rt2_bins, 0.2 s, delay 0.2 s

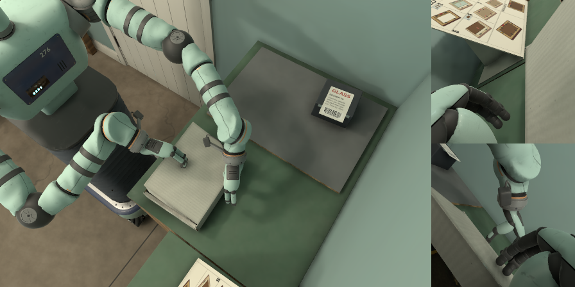R 511 37 107, 33 8 -94, 91 24 34, 39, tips 13 11 105, 17 65 105, 3 61 105. L 680 63 51, 6 -8 -99, -57 81 -10, 43, tips 13 -11 105, 18 -67 105, 3 -67 105. Base. Camera 836 -151 925, -29 33 -90, 81 58 -5

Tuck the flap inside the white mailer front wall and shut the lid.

0 128 128 128 128 128 128 174 128 128 128 128 128 128 128 128 128 128 128 128 128 128 128 114 128 128 128 128 128 128 128 128 128 128 128 128
